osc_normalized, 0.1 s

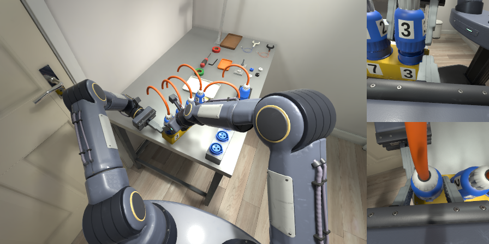R 459 237 98, 22 59 -78, 94 -34 1, 54. L 435 276 64, -27 -94 -20, -96 28 -1, 0. Camera 43 27 697, 58 21 -79, 33 -94 0

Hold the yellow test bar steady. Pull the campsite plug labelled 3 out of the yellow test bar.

[0.016, -0.005, 0.014, 0.011, 0.056, 0.000, 0.19, 0.000, 0.000, 0.000, 0.000, 0.000, 0.000, 1.00]
